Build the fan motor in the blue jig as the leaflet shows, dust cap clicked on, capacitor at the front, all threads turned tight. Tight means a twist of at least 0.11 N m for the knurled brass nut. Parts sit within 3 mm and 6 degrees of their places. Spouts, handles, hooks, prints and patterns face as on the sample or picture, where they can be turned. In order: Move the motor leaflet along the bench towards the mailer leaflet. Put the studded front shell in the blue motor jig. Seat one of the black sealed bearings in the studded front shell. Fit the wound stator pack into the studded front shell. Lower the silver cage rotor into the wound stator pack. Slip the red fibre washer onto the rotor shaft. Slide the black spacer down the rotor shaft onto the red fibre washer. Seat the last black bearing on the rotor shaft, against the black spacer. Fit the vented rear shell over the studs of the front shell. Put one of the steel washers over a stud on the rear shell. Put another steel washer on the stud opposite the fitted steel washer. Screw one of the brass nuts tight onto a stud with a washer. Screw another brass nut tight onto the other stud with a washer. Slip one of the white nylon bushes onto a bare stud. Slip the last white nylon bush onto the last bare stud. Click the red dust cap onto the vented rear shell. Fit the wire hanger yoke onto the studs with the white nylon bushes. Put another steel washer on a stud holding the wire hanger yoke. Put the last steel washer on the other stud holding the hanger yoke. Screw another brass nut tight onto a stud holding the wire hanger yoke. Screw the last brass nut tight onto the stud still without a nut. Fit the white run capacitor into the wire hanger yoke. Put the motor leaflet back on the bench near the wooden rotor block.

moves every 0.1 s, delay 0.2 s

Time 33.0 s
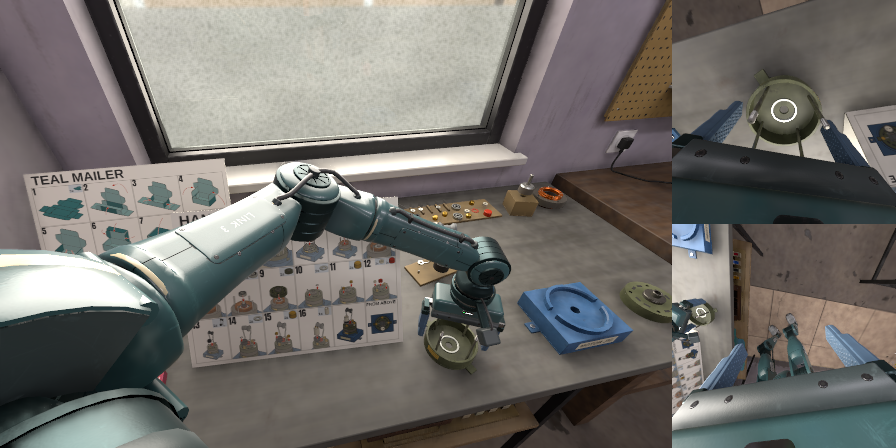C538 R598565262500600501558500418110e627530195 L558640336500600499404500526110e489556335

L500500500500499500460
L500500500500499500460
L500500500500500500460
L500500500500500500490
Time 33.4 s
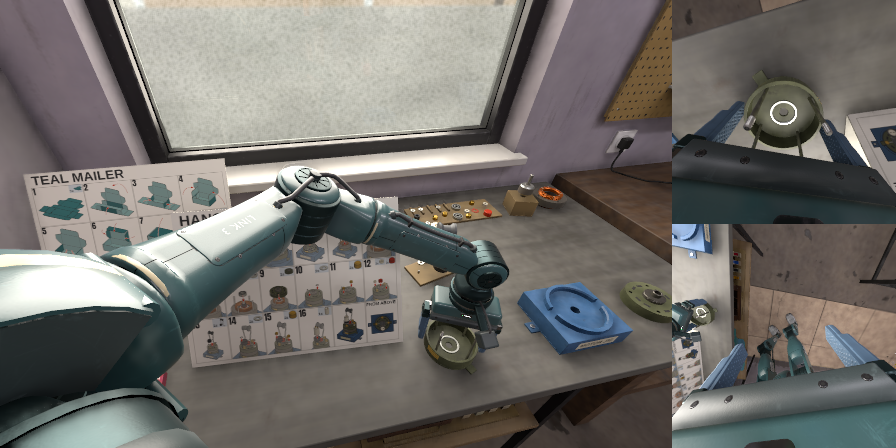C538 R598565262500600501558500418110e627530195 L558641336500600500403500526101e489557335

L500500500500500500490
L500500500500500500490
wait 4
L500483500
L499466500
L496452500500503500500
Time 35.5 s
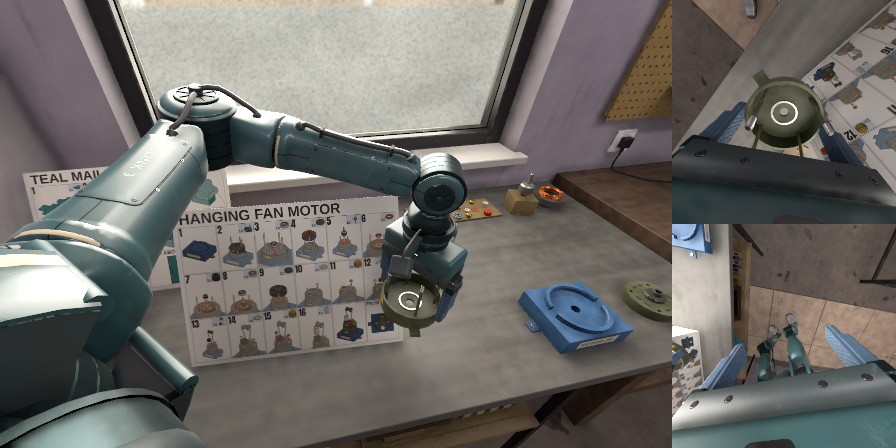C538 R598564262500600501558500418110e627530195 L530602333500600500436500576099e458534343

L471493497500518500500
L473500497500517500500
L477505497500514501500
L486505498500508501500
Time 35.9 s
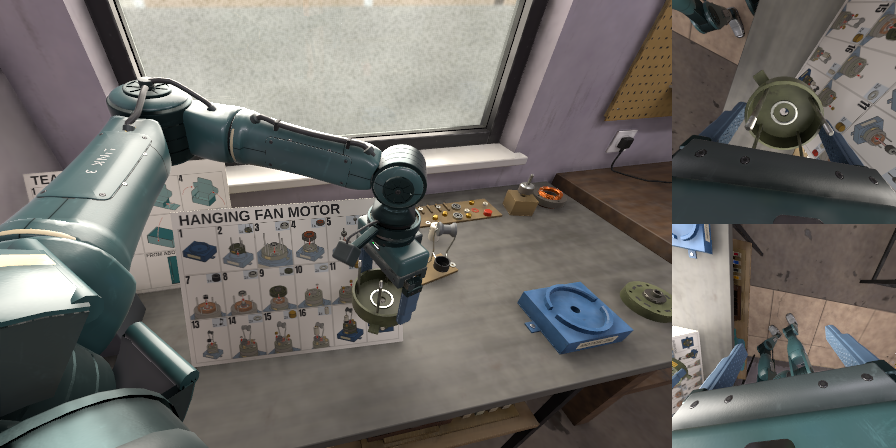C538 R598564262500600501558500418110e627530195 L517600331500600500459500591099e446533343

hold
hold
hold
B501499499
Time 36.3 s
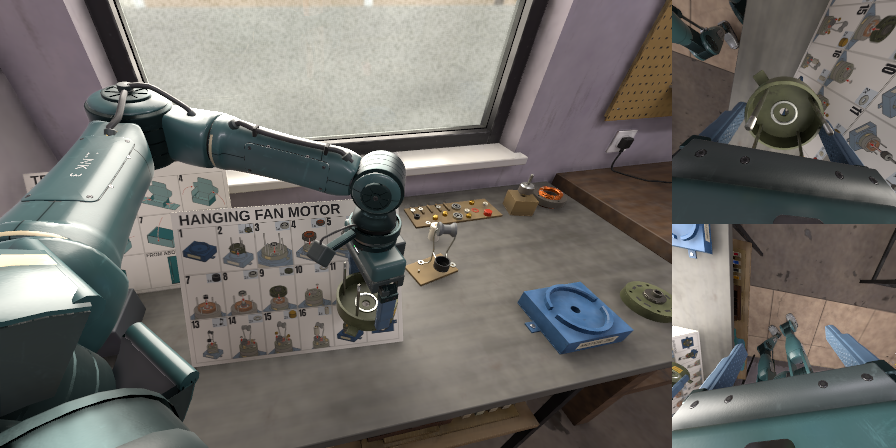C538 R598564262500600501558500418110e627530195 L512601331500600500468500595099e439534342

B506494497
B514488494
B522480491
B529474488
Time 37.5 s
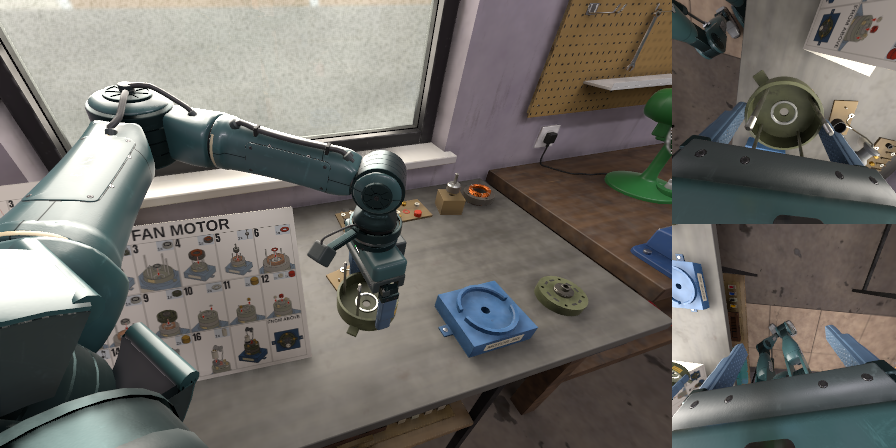C538 R598564262500600501558500418110e624530195 L513601331499600500468500595099e436534341

B523480490
B516485493
B508492496
B505496498
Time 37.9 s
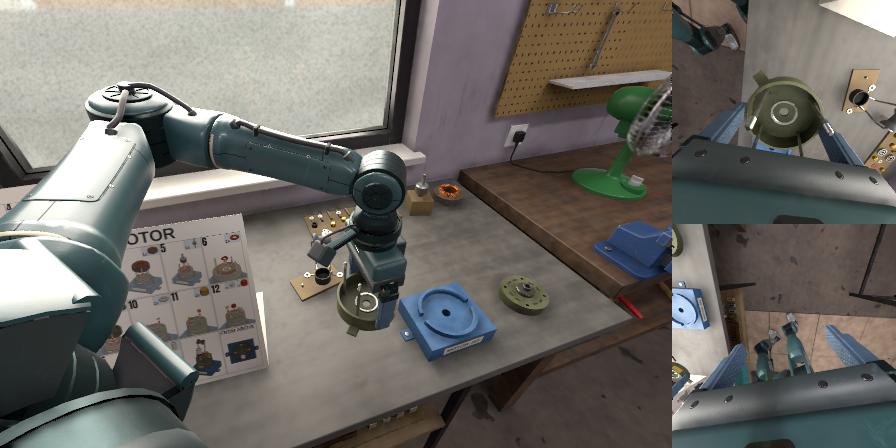C538 R598564262500600501558500418110e626530195 L513601331499600500468500595099e438534341

B510494496
B520487493
B531479488
B540472485
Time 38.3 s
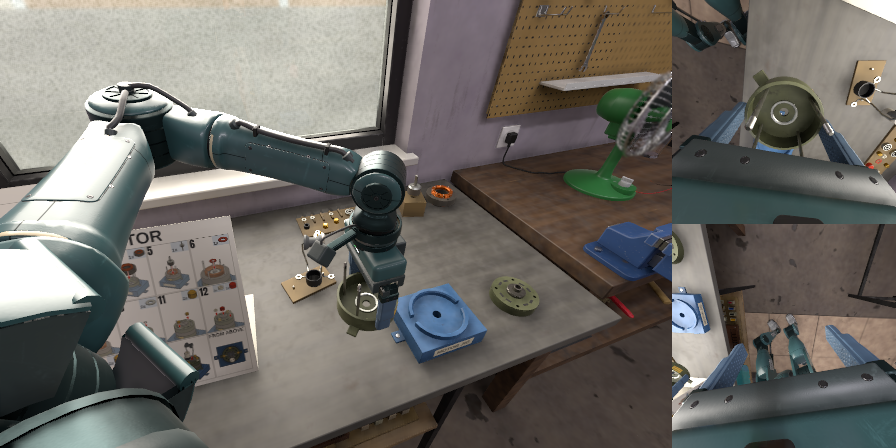C537 R599564262501600501557500418110e627530195 L513601331500600500468500595099e439534342

B546468483
B550465482
B552464481
B550465481
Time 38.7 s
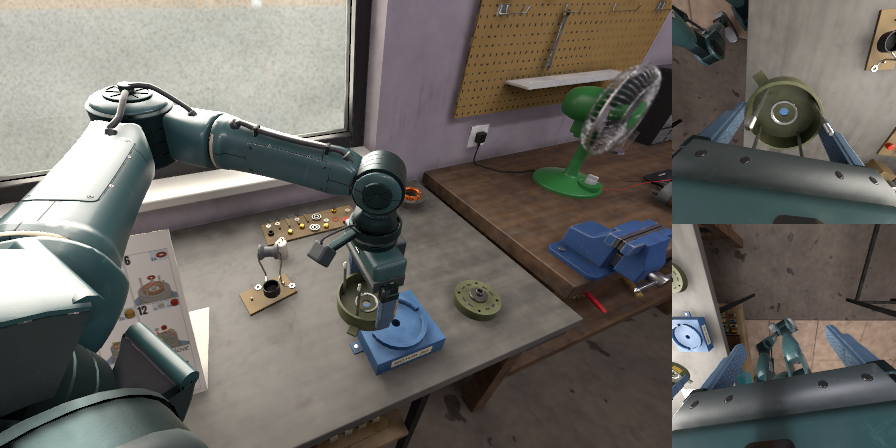C538 R598564262501600501558500418110e624530195 L513601331500600500468500595099e436534340

B547467482
B541471484
B534477487
B524484491
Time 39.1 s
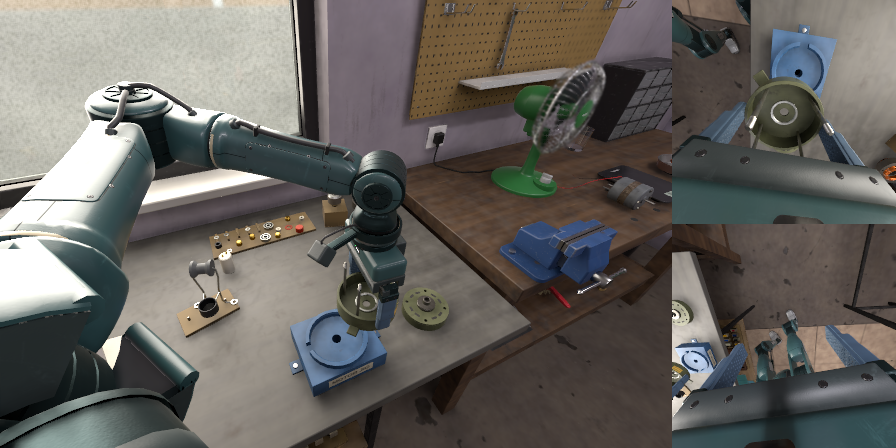C538 R598564262500600501558500418110e624530194 L513601331499600500468500595099e436534340

B514491495
hold
hold
hold
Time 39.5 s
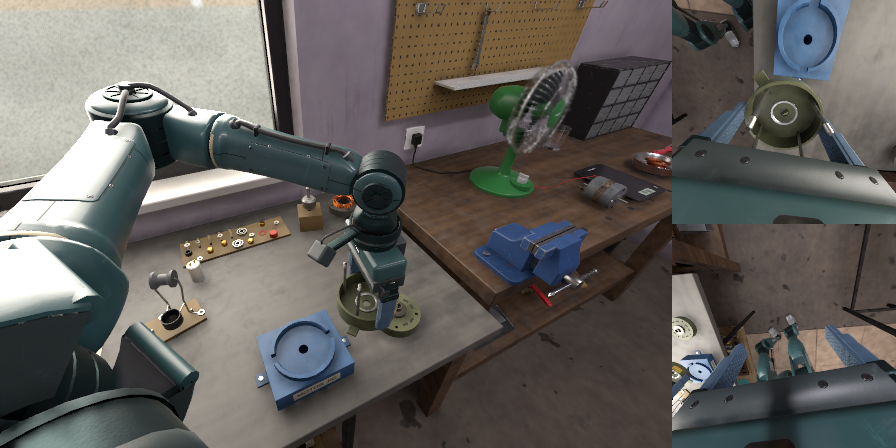C538 R598564262500600501558500418110e626530195 L512601331499600500468500595099e439534342

hold
hold
hold
hold
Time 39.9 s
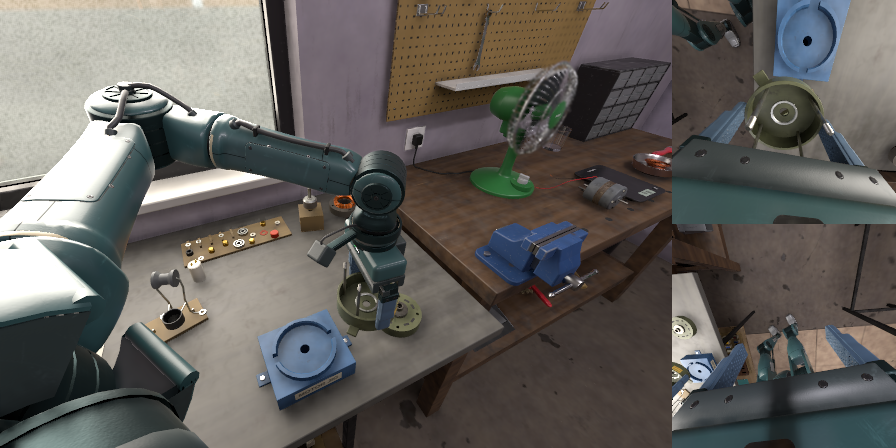C538 R598564262500600501557500418110e627530195 L513601331500600500468500595099e440534342

hold
R500501500 L500500500
R500502500 L500501500
R500502500 L500502500
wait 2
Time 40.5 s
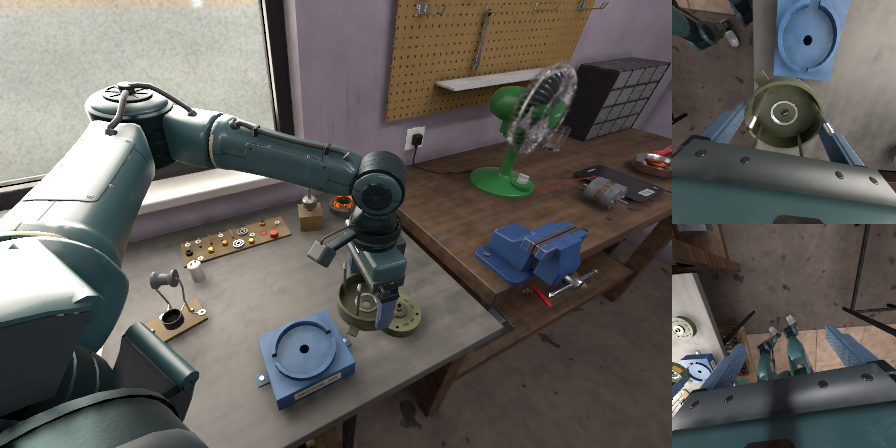C538 R598565262500600501558500418110e627530195 L513601331500600500468500595099e440534342

hold
L490506498500507500500
L480513497500513500500
L473519497500517500500
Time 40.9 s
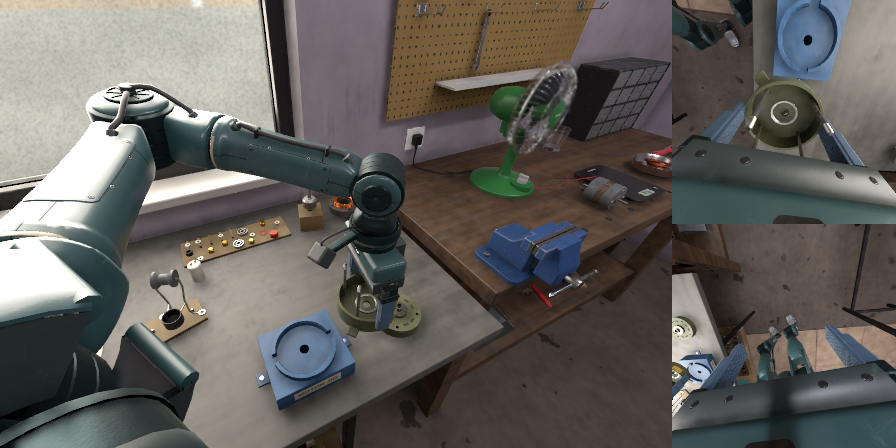C538 R598565262500600501558500418110e627530195 L512602331500600500469500595099e440534342

L471520497500519500500
L471521497500520500500
L470521496500520500500
L470521496500520501500
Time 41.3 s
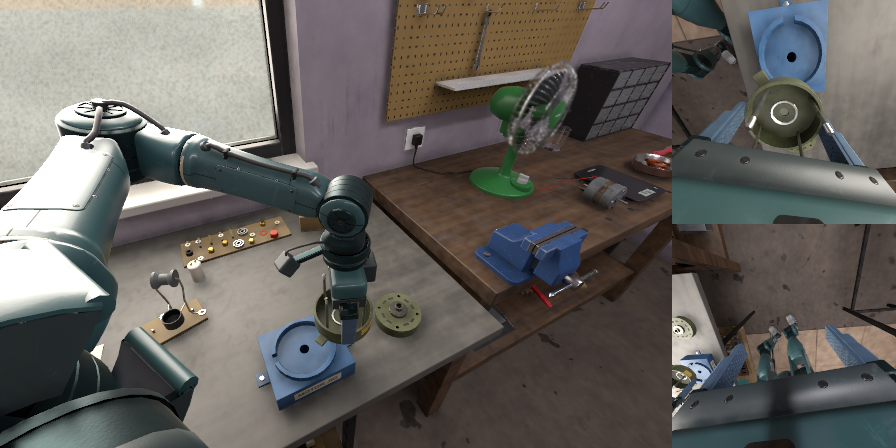C538 R598565262500600501558500418110e627530195 L501610329500600500494500600099e430538340

L471521496500520501500
L475523497500518500500
L479524498500514500500
L488516499500508500500
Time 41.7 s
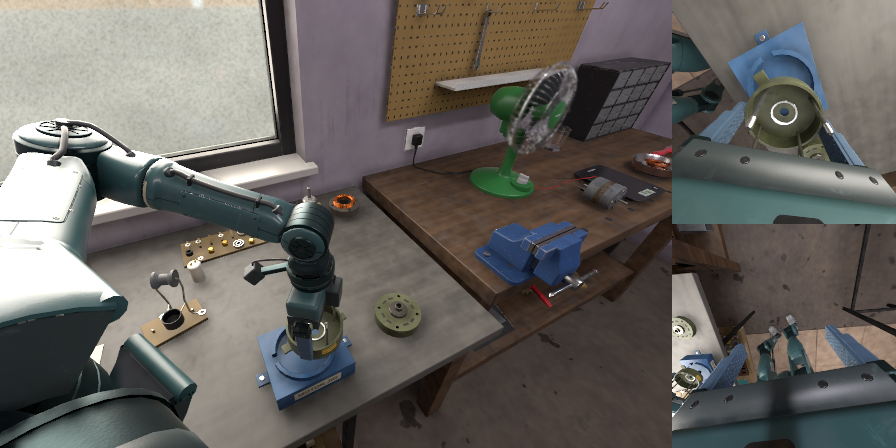C538 R598565262500600501558500418110e627530195 L489619328500600500523500597099e419542335

L496505500
L500500500
hold
L500500500
L500503499
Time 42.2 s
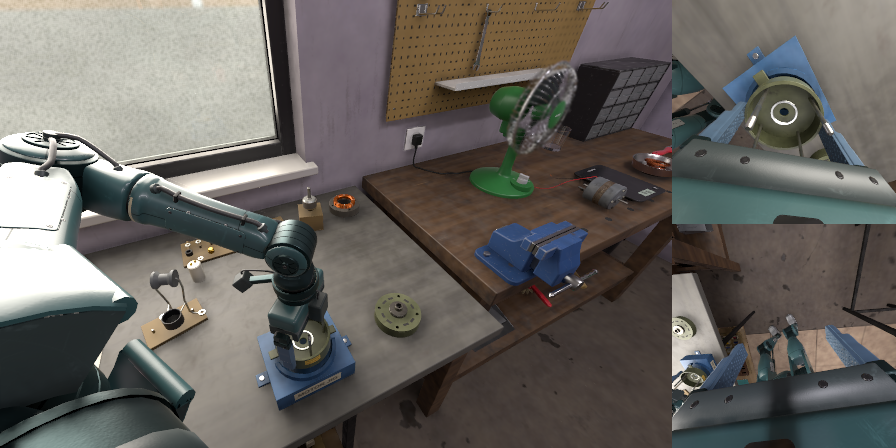C538 R598565262500600501558500418110e627530195 L485625328500600500532500595099e414544332

L501507499499500500500
L501508499
L501507500
L500507500
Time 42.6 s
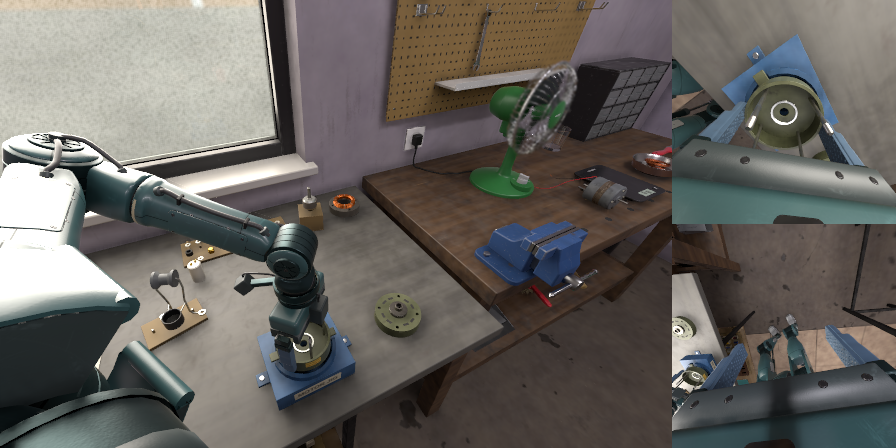C538 R598565262500600501558500418110e627530195 L485627327500600499532501595099e415545333

L500508500
L501507500
hold
L500501500
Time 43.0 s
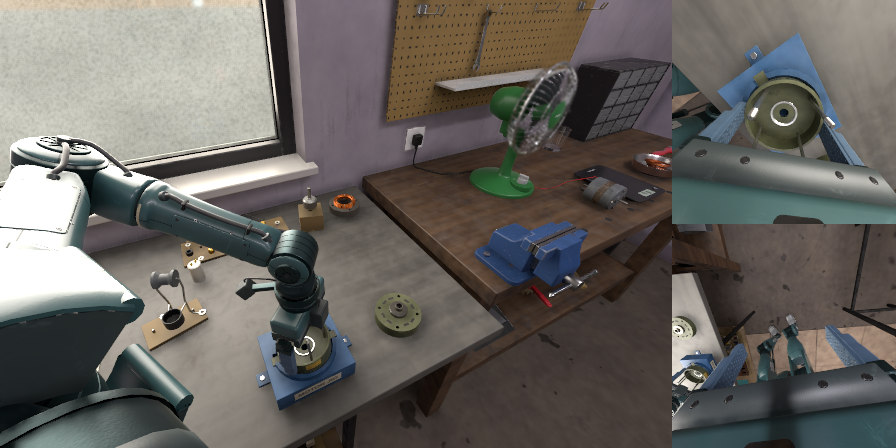C538 R598565262500600501558500418110e627530195 L485630327500600499532501595100e416546333

hold
L500500500500500500511
hold
hold
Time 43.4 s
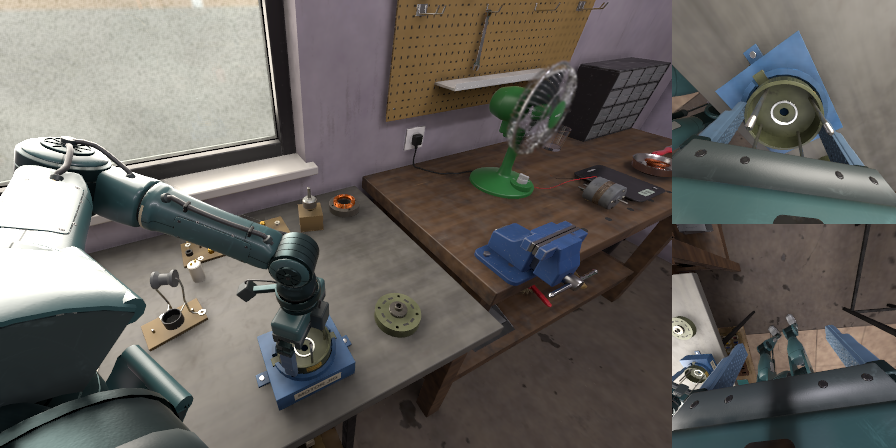C538 R598565262500600501558500418110e627530195 L485630327500600499532501595100e416546333

hold
L500497500
L500482500
L500464500
L498452502
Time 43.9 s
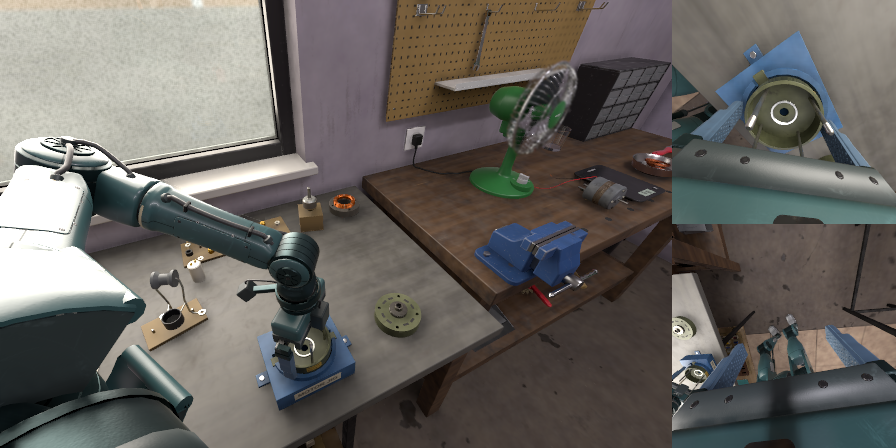C538 R598565262500600501558500418110e627530195 L485630327500600499532501595110e416546333

Re500501500 L495450507500500500460e485483490
L487461520500500500460
L478474534500499500460
L471488543499499500460
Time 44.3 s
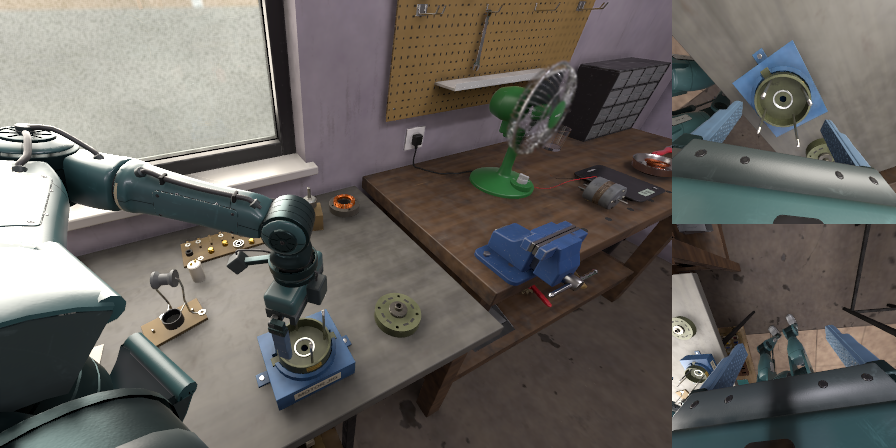C538 R598565262500600501558500418110e627530195 L484613329500600500532500595110e411541330

L469495547500500500460
L469499548500500501460
L469499548501500501464
L470500547
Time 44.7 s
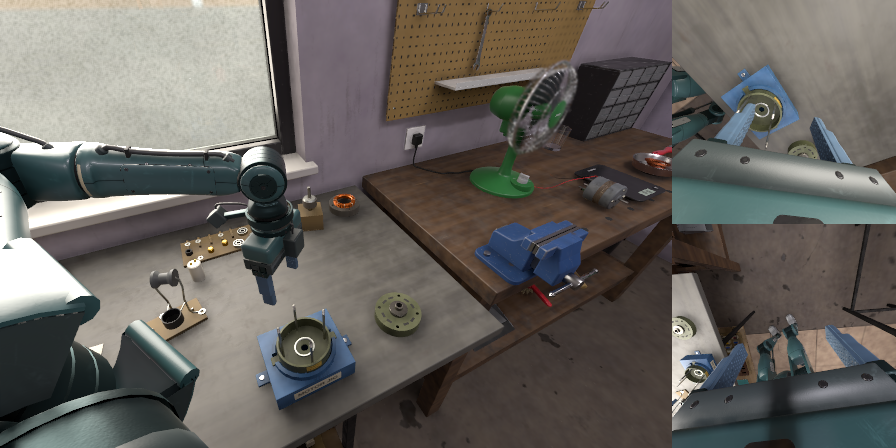C538 R598564262500600501558500418110e627530195 L474605345501600499532501595073e402540323

L470500547
L469499547
L469499547
L470499547500499500500e510496508
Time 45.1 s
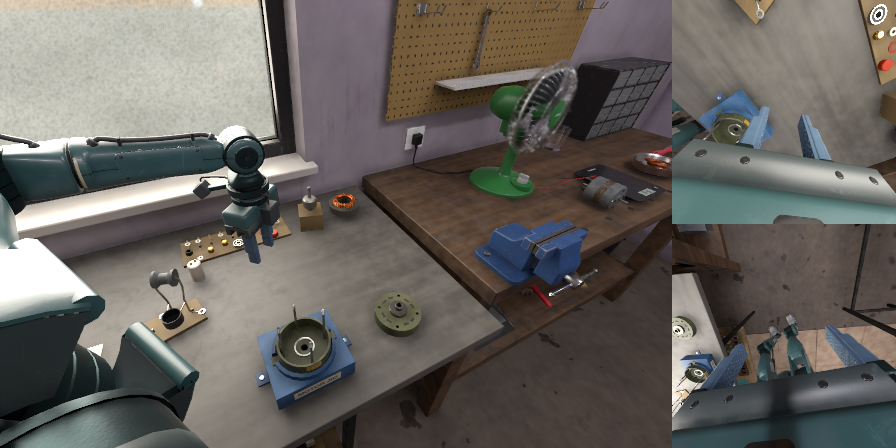C538 R598564262500600501558500418110e627530195 L461605364501600499532500595038e400541321

L470499548e513495511
L470499548e517495514
L471501546
L476505539
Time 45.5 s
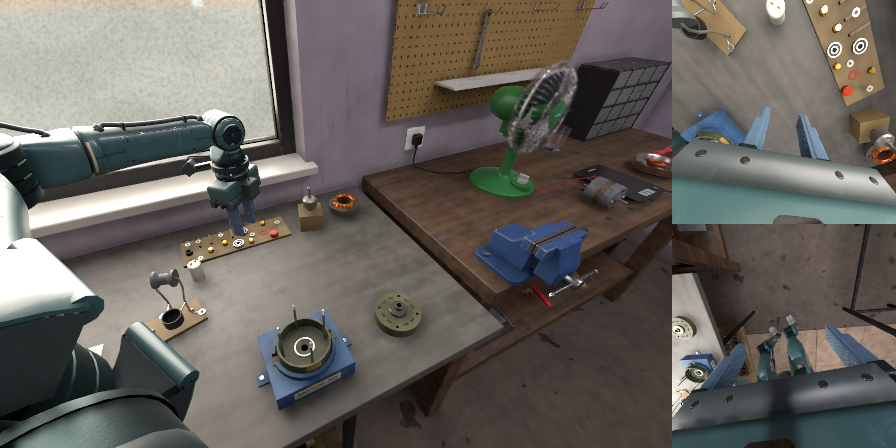C538 R598565262500600501558500418110e627530195 L448604384501600499531501595037e404540325

L481509531501500501500
L489507518
L496503507
hold
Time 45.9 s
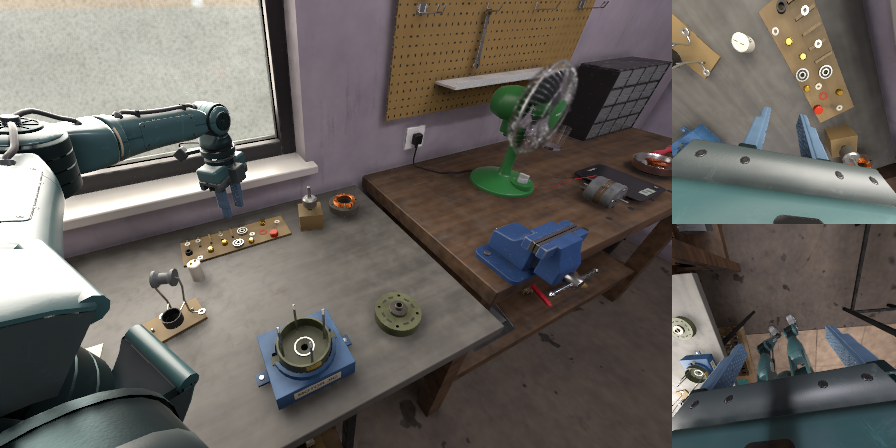C538 R598564262500600501558500418110e627530195 L438606401501600499531501595037e413540331

hold
hold
R500501500 L500501500
R500504500e500504500 L500504500e499503500
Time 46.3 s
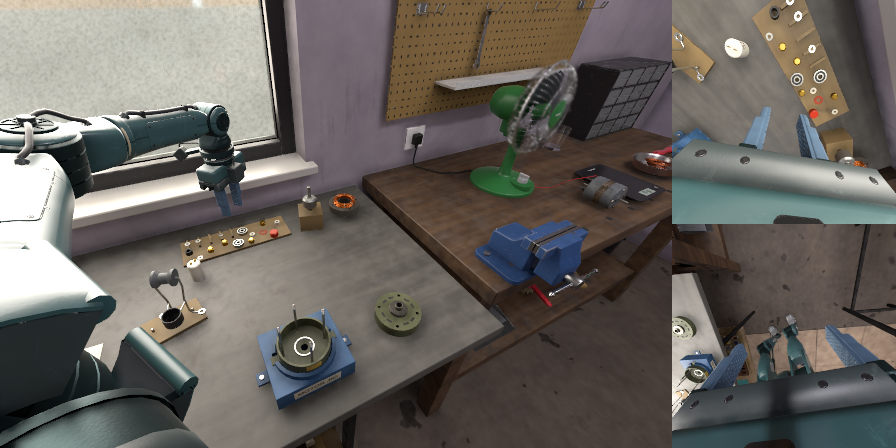C538 R598564262500600501558500418110e627530195 L437607402500600500531500595037e414540332

R500511500e500511500 L500511500e499510500
R500519500e500518499 L500520500e500517500
R500526500e500523499 L500526500e500522500
R500527500e500524499 L501526500e500523500
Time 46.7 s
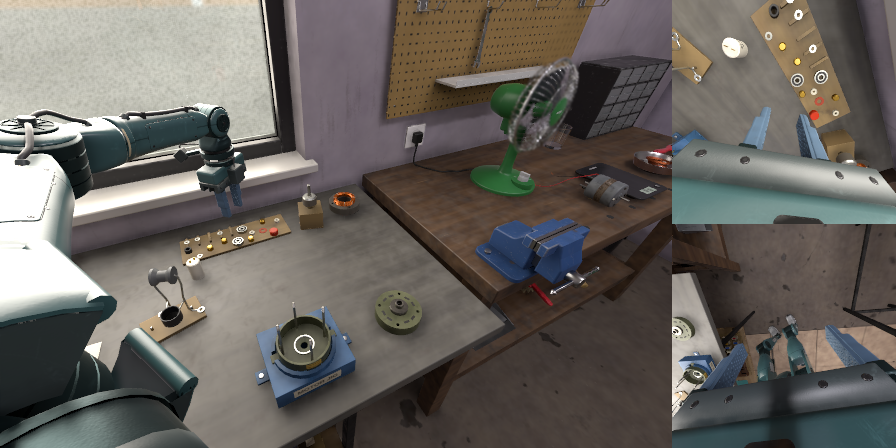C538 R598565262500600501558500418110e627529195 L437607402500600500531500595037e414539332

R500525500e500524499 L501524500e500523500
R500522500e500523500 L501522500e499523500
R500521500e500522500 L500522500e499523500
R500519500e500520500 L499520500e499521500
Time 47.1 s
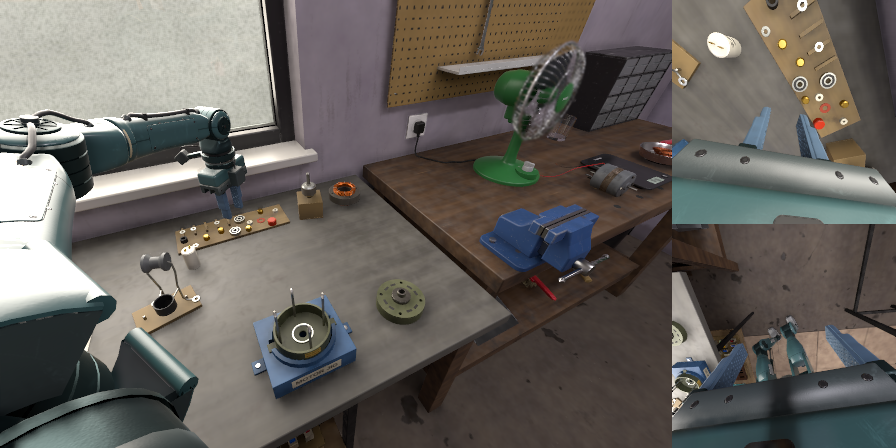C538 R598566262500600501558500418110e627529195 L437608402500600500531500595037e414539332

R500520500e500520500 L499519500e499520500
R500518500e500519500 L500518500e499519500
R500512500e500517501 L500513500e499517499
R500505500
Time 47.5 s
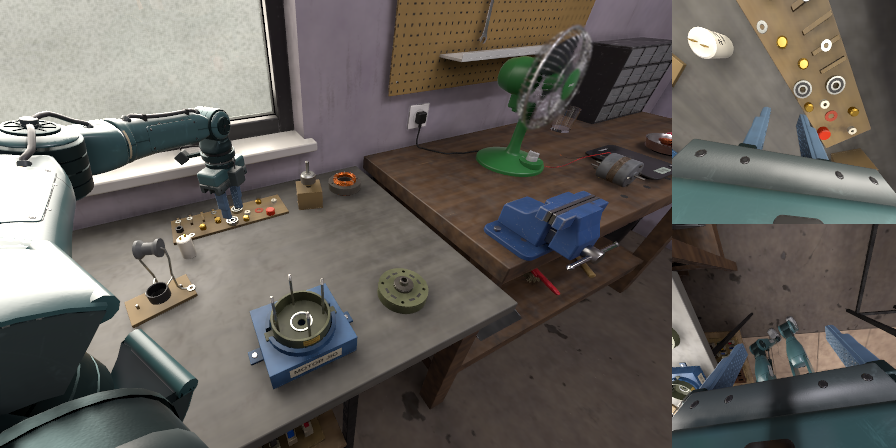C538 R598566262500600501558500418110e627530195 L437608402500600500531500595037e414540332

L500500500
hold
hold
hold
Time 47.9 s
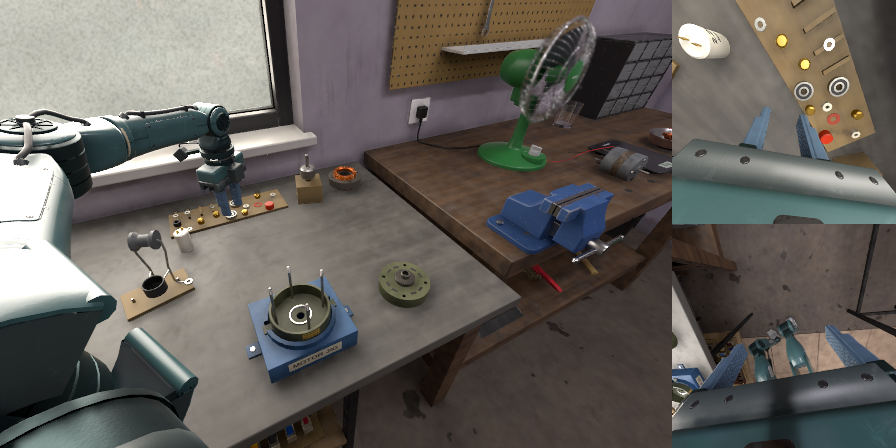C538 R598564262500600501558500418110e627530195 L437607402500600500531500595037e414540332

L494503509
L488506518
L487509522
L489509518
L494506510
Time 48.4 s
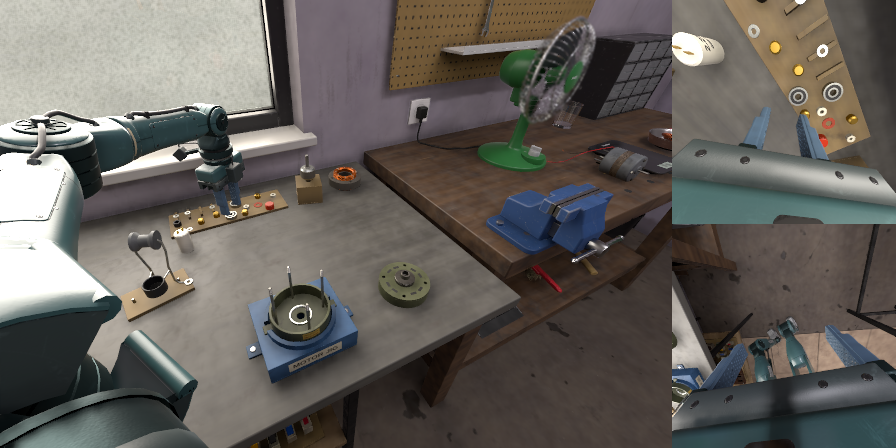C538 R598565262500600501558500418110e627530195 L434608406501600500531500595037e417541334

L498502504
L500500501501500500500
hold
L499500500
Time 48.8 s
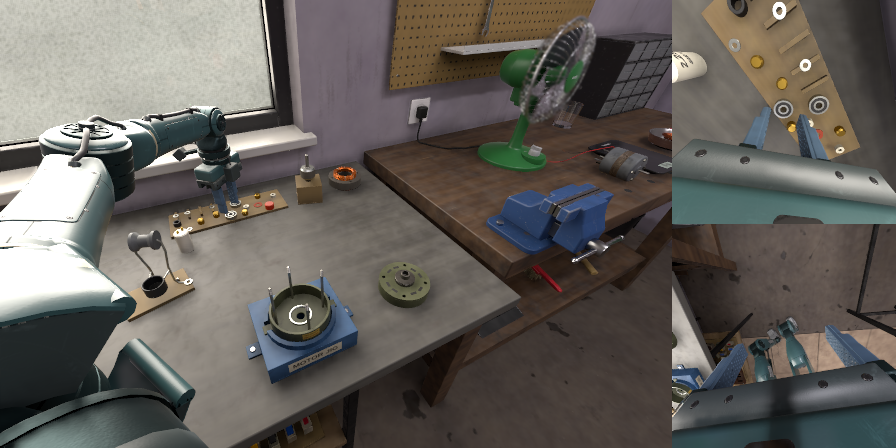C538 R598565262500600501558500418110e627530195 L431610411501600500531500595037e424543337

hold
hold
L500507500
L499513499
L499515499
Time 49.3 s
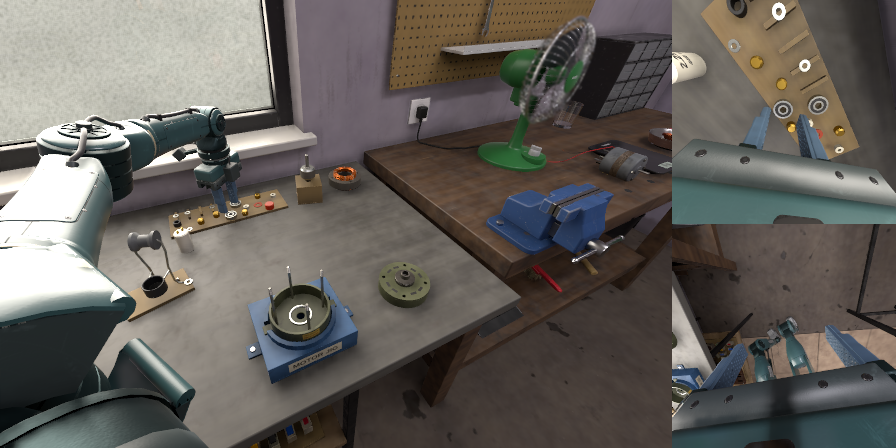C538 R598565262500600501558500418110e627530195 L431610411501600500531499595037e423543337

L500512500
L501508500
L500504500
hold
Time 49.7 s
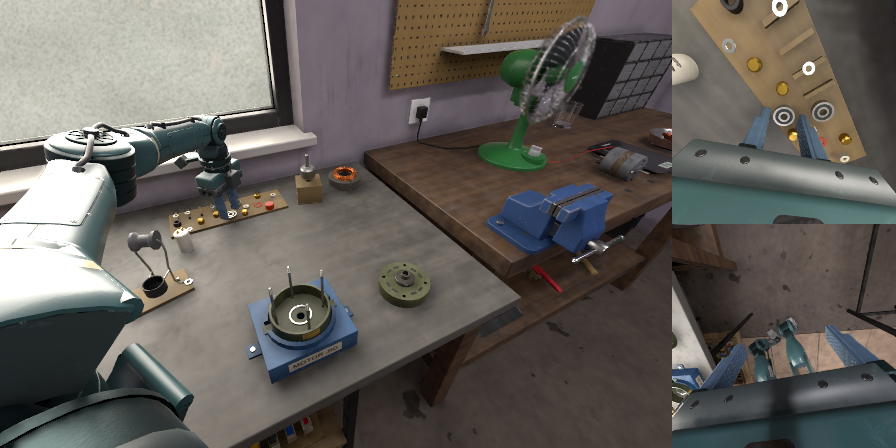C538 R598565262500600501558500418110e627530195 L431616411501600500531500595037e424546337

hold
L500500500500500500463
hold
hold
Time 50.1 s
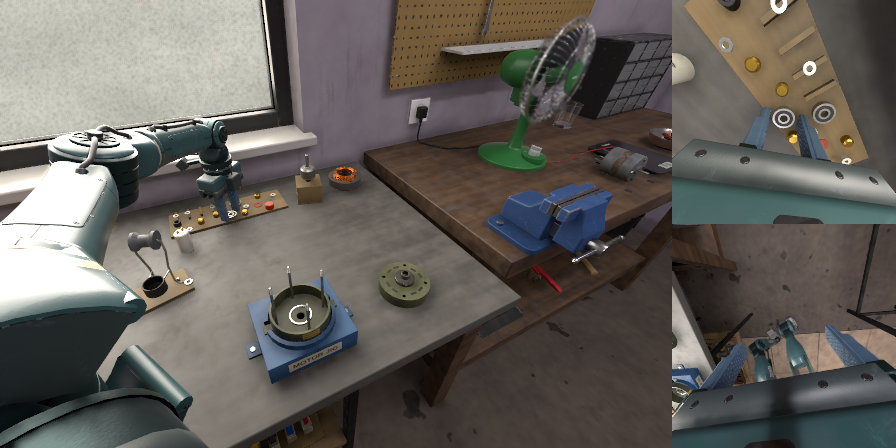C538 R598565262500600501558500418110e627530195 L431617411501600500531499595037e424546337

hold
hold
hold
L505484495
L513469489
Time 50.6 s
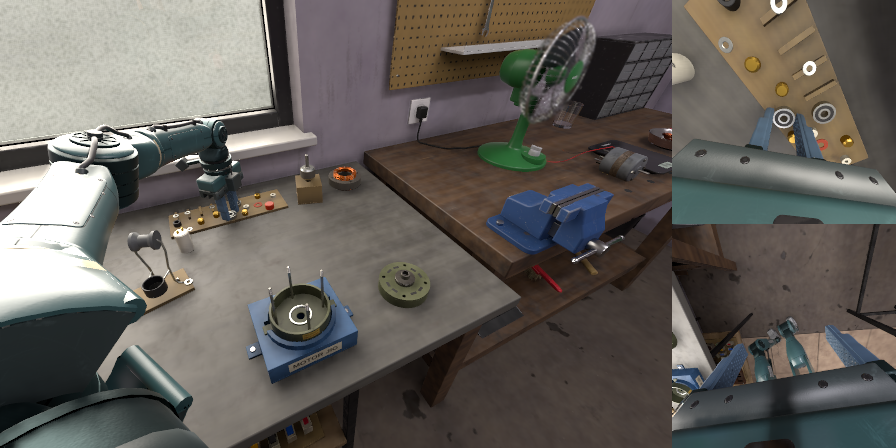C538 R598565262500600501558500418110e627530195 L431617411501600500531499595029e424546337

L525465479e476480487
L535473470e477483487
L539479464499500500500
L540481461
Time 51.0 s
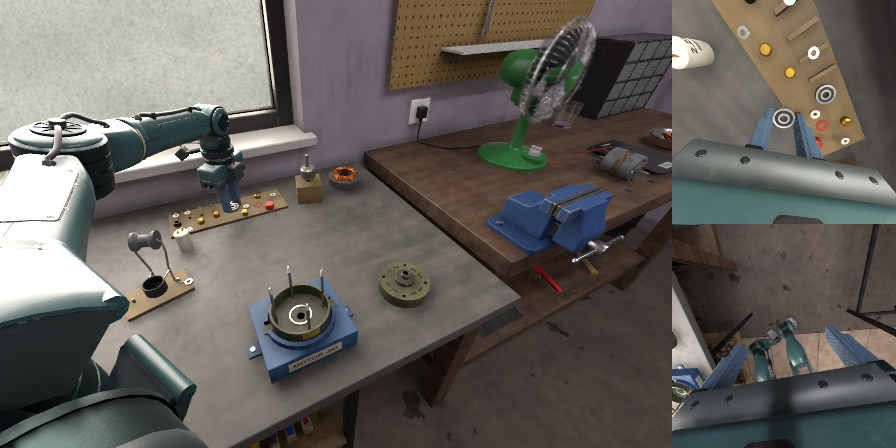C538 R598564262500600501558500418110e627530195 L436607406500600501531499595029e417540334

L540482459
L539482459
L536482457499501500500
L534482455
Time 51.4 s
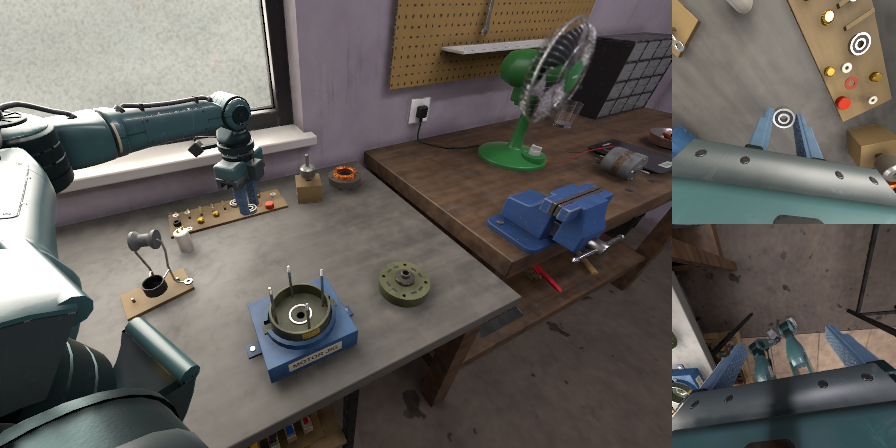C538 R598564262500600501558500418110e627530195 L453598390500600501531499595029e410537329

L532481454e496493496
L530481453
L528483451
L525485449
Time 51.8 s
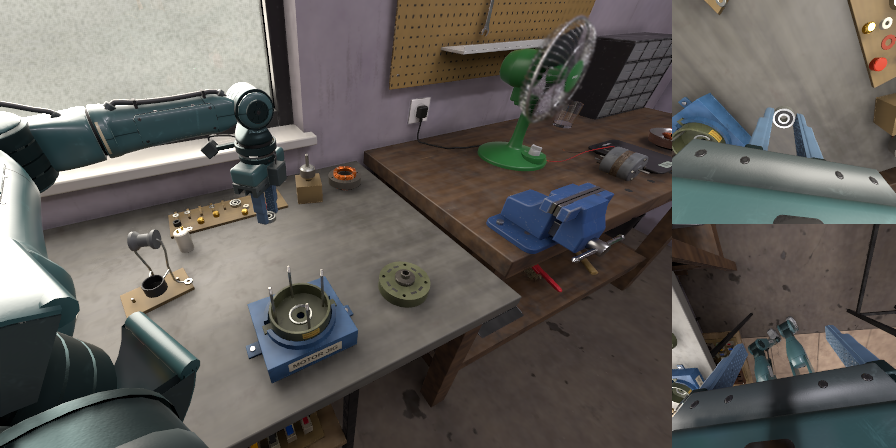C538 R598564262500600501558500418110e627530195 L467591372500600501532500595029e407536327

L522487448
L520489446
L519494444499501500500
L517500447
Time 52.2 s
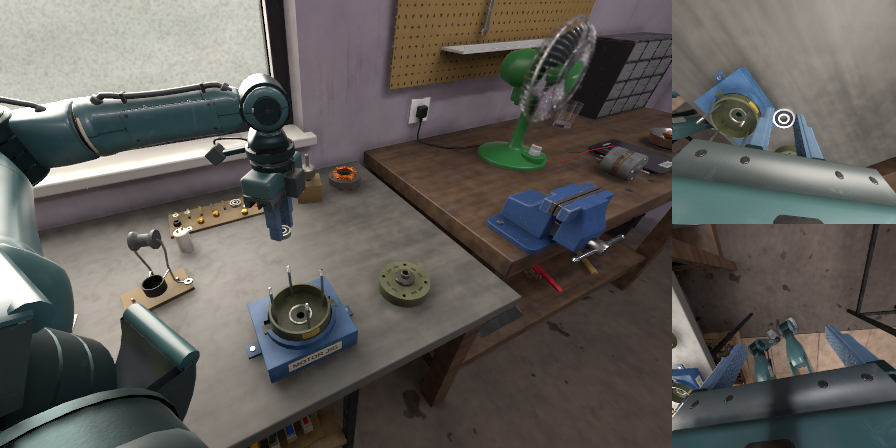C538 R598564262500600501558500418110e627530195 L477584351500600501532500595029e407534326

L513512460
L509524475e506501505
L504532488e502504503
L502531496e500505502
